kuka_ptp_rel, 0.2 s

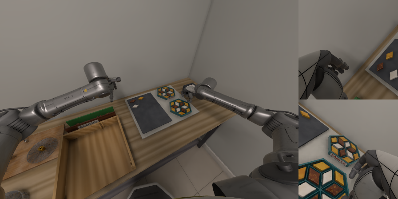R joints 29 66 -38 103 54 -52 25, 665 -409 97, 1 0 -100, 96 27 1, 25, tips 15 22 122, 17 80 124, 7 47 80, -10 43 71. L joints 60 45 -54 117 41 -93 73, 661 125 239, 0 0 -100, -100 0 0, 104, tips 9 10 133, 25 -112 135, 6 -113 135, -11 -113 131. Torso joints 774. Camera 138 -16 657, 71 -13 -69, -17 -98 0

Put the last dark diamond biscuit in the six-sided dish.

R: PTP_REL {A1 -1.05, A2 5.52, A3 2.80, A4 4.45, A5 4.62, A6 -1.29, A7 0.12}
R: GRIP(38.9)
R: SET_thumb({thumb_x -1.6, thumb_y -7.4, thumb_z 7.1})
R: SET_index({index_x 0.5, index_y 6.0, index_z 7.1})
